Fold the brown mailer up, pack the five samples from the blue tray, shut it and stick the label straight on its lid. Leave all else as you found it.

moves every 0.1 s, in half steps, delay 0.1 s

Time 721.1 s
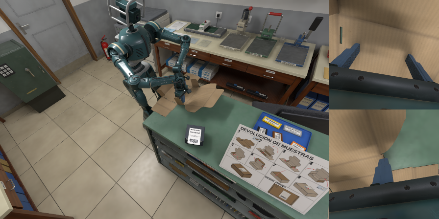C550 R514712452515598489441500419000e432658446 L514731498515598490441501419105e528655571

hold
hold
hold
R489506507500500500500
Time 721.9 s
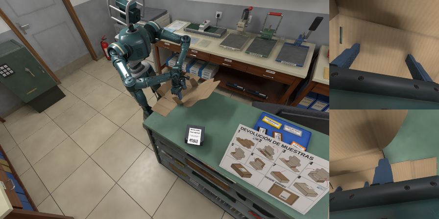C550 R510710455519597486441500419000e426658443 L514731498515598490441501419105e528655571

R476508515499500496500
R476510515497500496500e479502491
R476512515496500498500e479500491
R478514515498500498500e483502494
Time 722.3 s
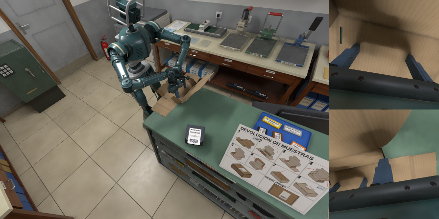C550 R505709458525595482441500419000e421658441 L514731498515598490441501419105e528655571

R478518515498500498500
R480520514497500496500
R480522514497500496500
R480526512499500496500
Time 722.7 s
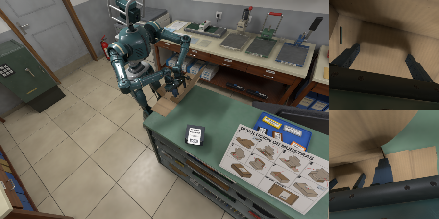C550 R501710461529594479441500419000e417658440 L514731498515598490441501419105e528655571

R482526512498500498500
R489524507
hold
hold
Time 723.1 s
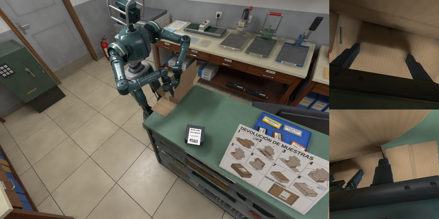C550 R497712464531593478441500419000e415660439 L514731498515598490441501419105e528655571

hold
R502516496
R500518498 L498518502500500502484
L488488515498500502500
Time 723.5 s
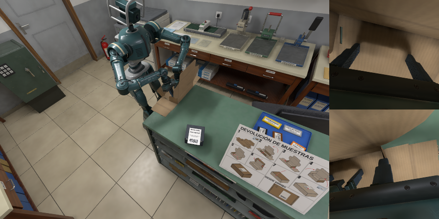C550 R497712464531593478441500419000e414660439 L514731498515598490441501419105e528655571

L478450530496500500471
R502514496500500500500 L484416534491500491500
L489410541490500487500e523444543
L504422553490500485500e522450553
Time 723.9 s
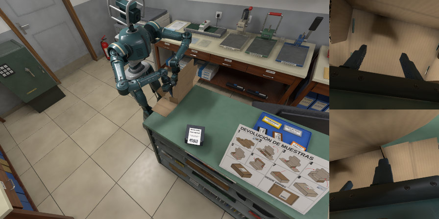C550 R497712464531593478441500419000e414660439 L511714506522596483441500419076e533647579

L520440565490500485500e522458567
L533466577490500485500
L538494581490500485500
L522528569492498487500
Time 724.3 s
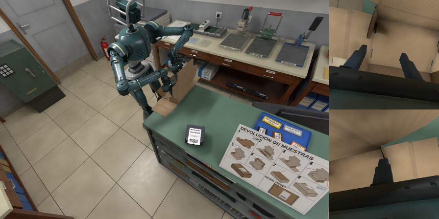C550 R497712464531593478441500419000e414660439 L517709522533591476441500419076e537642596

L500558552493498489500
L486580531495500491500e499544510
L484586516497500494500
L491566505498500498500
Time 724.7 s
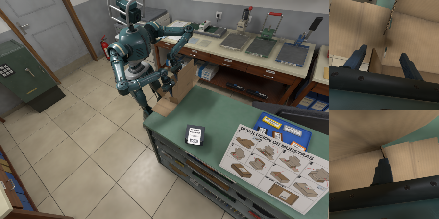C550 R497712464531593478441500419000e414660439 L514725529538588473441500419076e537650600

L502536498
L511518493
L516510488
L522508485
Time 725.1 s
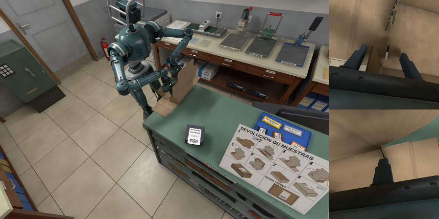C550 R497712464531593478441500419000e414660439 L516727527538588472441500419076e536653600

L527508479
L529512479
L529516479e499498490
L529518479
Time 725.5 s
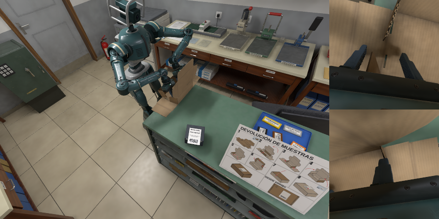C550 R497712464531593478441500419000e414660439 L522727523537589473441500419076e536652599

L529520479
L527522479
L524524483498500498460
L515520490498500498460
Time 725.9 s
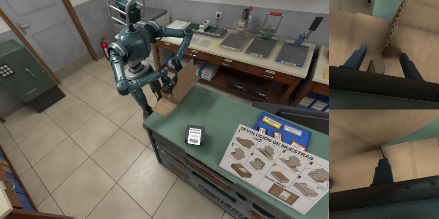C550 R497712464531593478441500419000e414660439 L527729519537589473441500419069e536652597

L504516497498500498460
L500512500498500498460
L500512502498500498460
L500512502498500498460
